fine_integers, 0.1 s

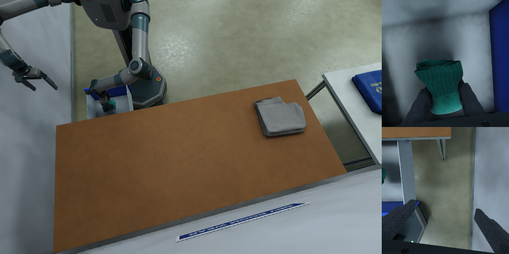R 637 -276 983, 0 0 -100, 24 -97 0, 124. L 560 36 725, 0 0 -100, -91 -41 0, 43. Base. Camera 1169 725 2034, -39 -3 -92, -17 98 4
63716,-27586,98284,-31159,-3873,38,12381,55956,3586,72472,26359,-17089,-64,4329,0,0,0

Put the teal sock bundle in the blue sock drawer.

63708,-27563,98303,-31164,-3873,43,12381,55941,3525,68876,26366,-17090,12,4300,-2,-6,1
